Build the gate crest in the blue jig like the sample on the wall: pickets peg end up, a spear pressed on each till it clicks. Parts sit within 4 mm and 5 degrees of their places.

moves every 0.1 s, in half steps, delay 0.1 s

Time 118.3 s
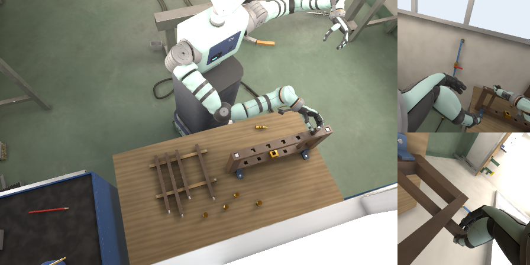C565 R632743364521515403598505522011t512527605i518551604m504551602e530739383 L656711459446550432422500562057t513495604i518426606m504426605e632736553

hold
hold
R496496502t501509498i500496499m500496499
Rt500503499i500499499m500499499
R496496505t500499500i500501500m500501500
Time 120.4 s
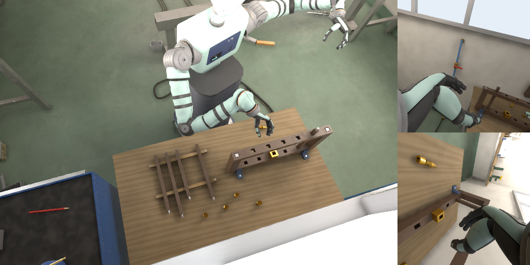C565 R577759364512560421596514525030t513518605i517560605m504561605e490761376 L656711459446550432422500562057t513495604i518426606m504426605e632736553

R395528465521498503500
R394528467518496500500
R394530470517494496500
R396532468514496496500e374488539
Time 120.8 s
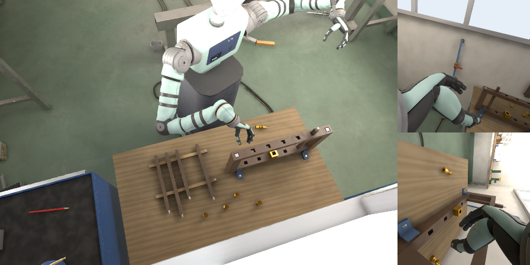C565 R554766357515572432595510531030t512518605i517560605m504561605e464759376 L656711459446550432422500562057t513495604i518426606m504426605e632736553

R399534464511496494500e387486548
R406536456508496494500e400482551
R410536449505498494500e417482550
R420536436501502493500
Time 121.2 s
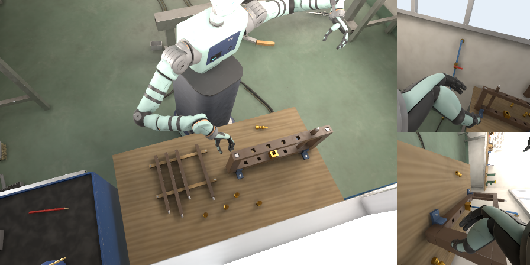C565 R533774349521576438594503535030t512518605i517560605m504561605e438756386 L656711459446550432422500562057t513495604i518426606m504426605e632736553

R432538426497504495500
R447538415493506496500
R459540409493506496500e510516503
R472542416494506498500
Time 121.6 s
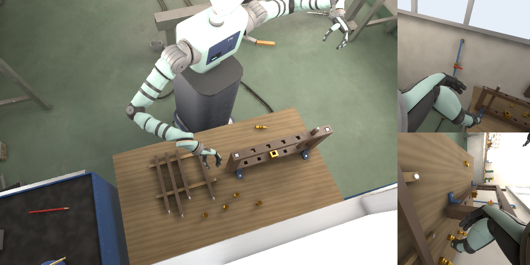C565 R519783332522573436595499532030t512518605i517560605m504561605e429754392 L656711459446550432422500562057t513495604i518426606m504426605e632736553

R487542426494506500500
R497534445494504500500
R502524467
R503512487
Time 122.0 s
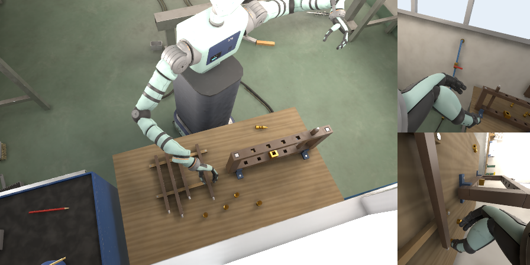C565 R516791317521571433596499529030t512518605i517560605m504561605e435758390 L656711458446550432422500562057t513495604i518426606m504426605e632736553

hold
hold
hold
R500498500
hold
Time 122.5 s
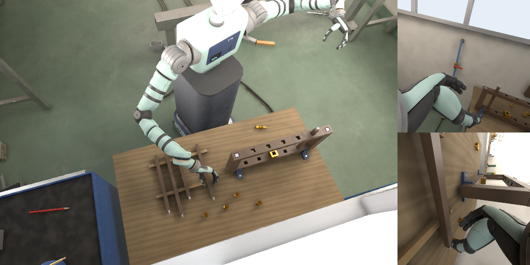C565 R517792316521571433596499529030t512518605i517560605m504561605e437759390 L656711459446550432422500562057t513495604i518426606m504426605e632736553

R500504497
R503512490
R507520482499502502500
R508528478
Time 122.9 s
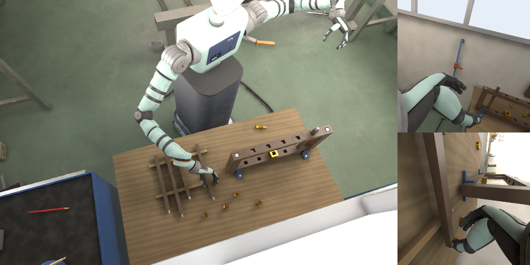C565 R517794315521571433596500529030t512518605i517560605m504561605e438760389 L656711459446550432422500562057t513495604i518426606m504426605e632736553

R507528477
R506520481
R503510487
hold
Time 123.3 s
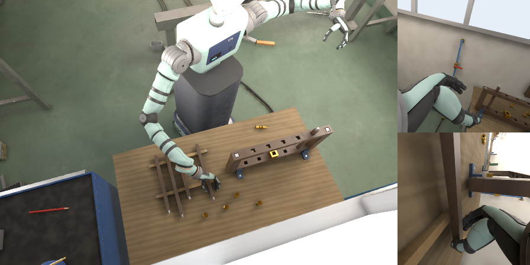C565 R519800310520571432596500528030t512518605i517560605m504561605e444763387 L656711459446550432422500562057t513495604i518426606m504426605e632736553

hold
R499498502
R499498502
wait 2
R500496500
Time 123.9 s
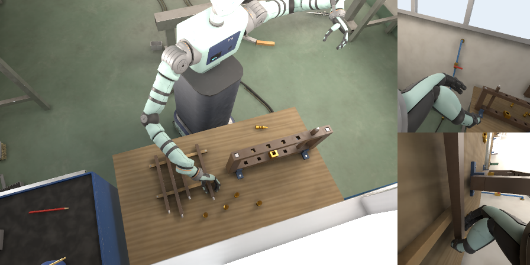C565 R520801309520571432596500528030t512518605i517560605m504561605e445763387 L656711459446550432422500562057t513495604i518426606m504426605e632736553

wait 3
Rt500506501i501497501m499496501
Rt500508500i501493499m499493498
Rt501509500i501493499m500493498
Rt501511498i500493498m500493497
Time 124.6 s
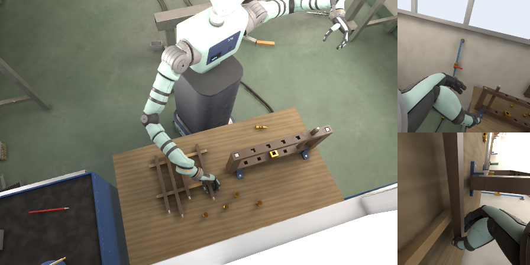C565 R520801309520571432596500528020t513523605i518556605m503556605e445763387 L656711459446550432422500562057t513495604i518426606m504426605e632736553

Rt502510498i500493498m500493497
Rt501511498i500493498m500493497
Rt501511497i500493498
Rt500511497
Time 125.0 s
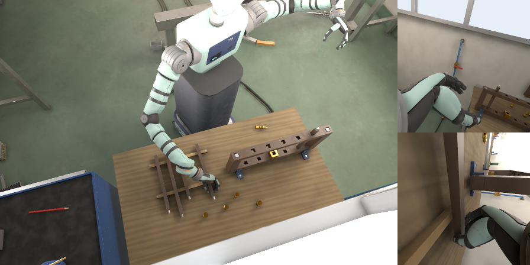C565 R520801309520571432596500528012t513527605i519552604m503551603e445763387 L656711459446550432422500562057t513495604i518426606m504426605e632736553

Rt499512497i499493498
hold
hold
hold
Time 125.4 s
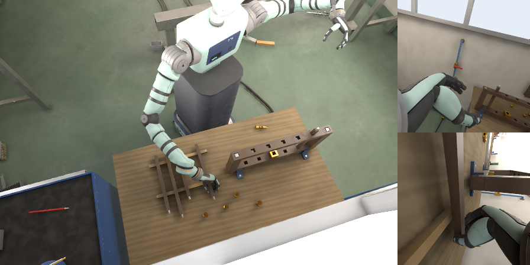C565 R520801309519571432596500528011t513527605i519551605m503551603e445763387 L656711459446550432422500562057t513495604i518426606m504426605e632736553

R499480502
R499458502
R499436502
R497420503
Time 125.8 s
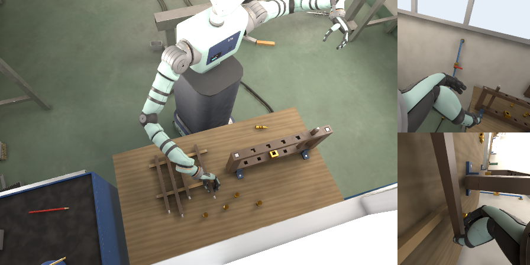C565 R520795309519571432596501528011t513527605i518551605m503551603e444761386 L656711459446550432422500562057t513495604i518426606m504426605e632736553

R494414510
R493414518
R492414525e473464495
R490416533
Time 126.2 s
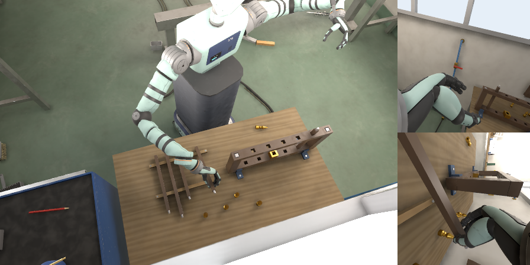C565 R519777311519571432596501528011t512527606i518551605m503551602e438752383 L656711459446550432422500562057t513495604i518426606m504426605e632736553

R486422541
R485426548
R484428552
R490430555498500499500
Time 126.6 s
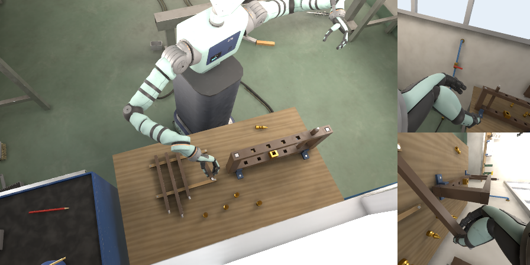C565 R516760321519571432596501528011t512527606i518551605m503551602e430742384 L656711459446550432422500562057t513495604i518426606m504426605e632736553

R512426553494500498500
R535422551491500495500
R556428548487500494500e519480474
R571434543484500494500e542492460
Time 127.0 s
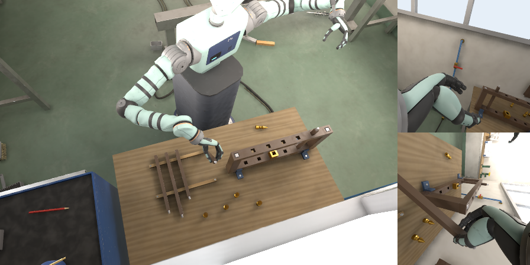C565 R521744332520566428596500527011t512527606i518551605m503551602e425732384 L656711459446550432422500562057t513495604i518426606m504426605e632736553

R578438538485500493500e557492452
R579440537488500492500e568494448
R579438534490500494500e580496447
R582438531490500494500
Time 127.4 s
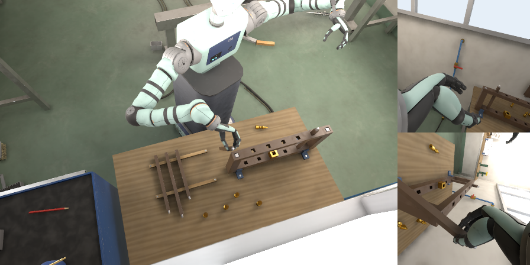C565 R539731339522557421596499527011t512527606i518551605m503551602e437731374 L656711458446550432422500562057t513495604i518426606m504426605e632736553

R583438529490498494500
R582438528490498497500
R582436528490500497500
R582436528490500494500
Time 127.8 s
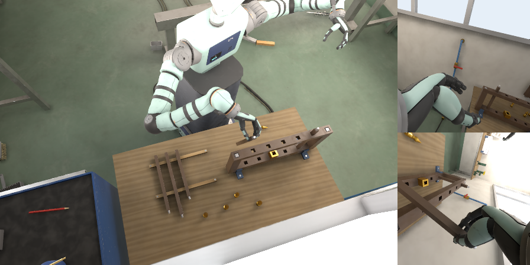C565 R557718345524550417596499527011t512527606i518551604m503551602e458728364 L656711459446550432422500562057t513495604i518426606m504426605e632736553

R580436527490498494500
R579438528488498495500e604480492
R579438528485498495500
R580438529484498494500
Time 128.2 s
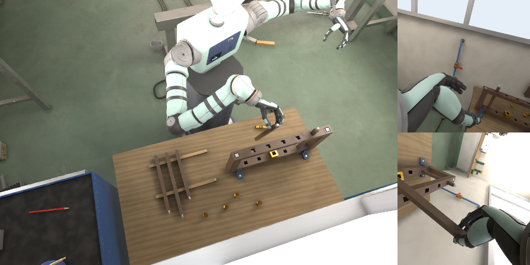C565 R576705351526542413596498527011t512527606i518551604m503551602e481722359 L656711459446550432422500562057t513495604i518426606m504426605e632736553

R582438528484498494500
R581440525481498494500
R581442522477500496500
R582446518474502496500
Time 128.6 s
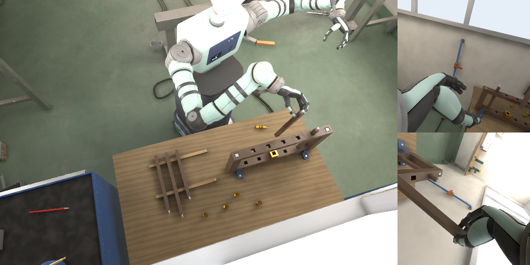C565 R595692356527529408596499528011t512527606i518551604m503551602e502715362 L656711459446550432422500562057t513495604i518426606m504426605e632736553

R580454514471502496500
R573468507473504498500
R550490503481504497500
R527510499489502498500
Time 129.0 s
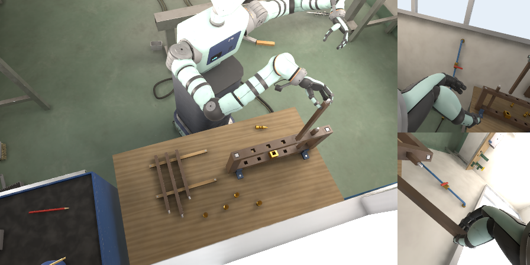C565 R612683359524511404597503525011t512527606i518551604m503551603e518708369 L657711459446550432422500562057t513495604i518426606m504426605e632736553

R508512497
hold
hold
R496496502
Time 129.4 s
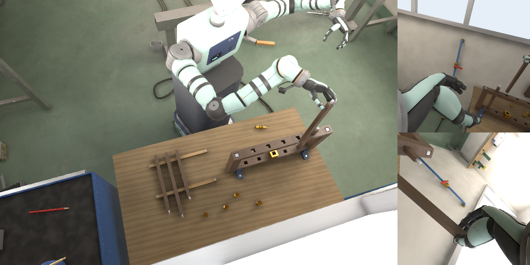C565 R615685358524508403597503524011t512527606i518551604m503551603e521709370 L656711459446550432422500562057t513495604i518426606m504426605e632736553

hold
hold
hold
hold
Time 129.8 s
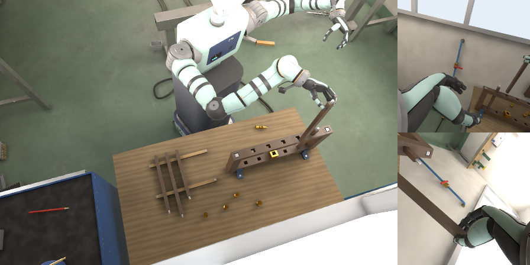C565 R615685358524508403597503524011t512527606i518551604m503551603e521709370 L657711459446550432422500562057t513495604i518426606m504426605e631736553

hold
R494494500503500500500
R494492500508500499500
R494492500510502501500
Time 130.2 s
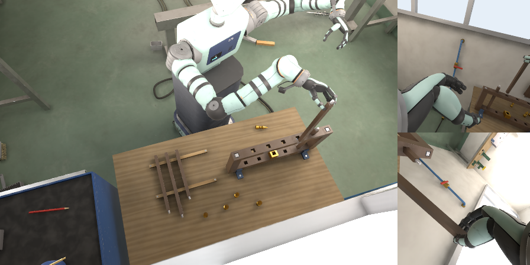C565 R615684358524509403597503524011t512527606i518551604m503551603e521708370 L656711459446550432422500562057t513495604i518426606m504426605e632736553

R494492500510502501500
R494496500
hold
R496500499
